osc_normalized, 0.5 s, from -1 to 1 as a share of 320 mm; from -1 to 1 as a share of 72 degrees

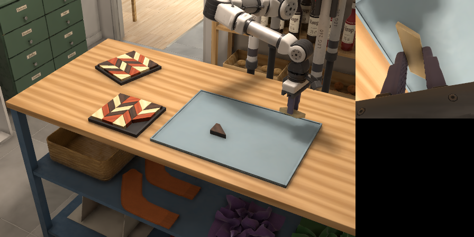R 651 221 85, 1 0 -100, 98 -18 1, 23. Base. Camera 2051 609 1009, -70 -43 -56, -51 86 -2

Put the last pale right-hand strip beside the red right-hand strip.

[0.231, -0.267, 0.006, -0.018, -0.038, -0.474, 0.77, 0.000, 0.000, 0.000]
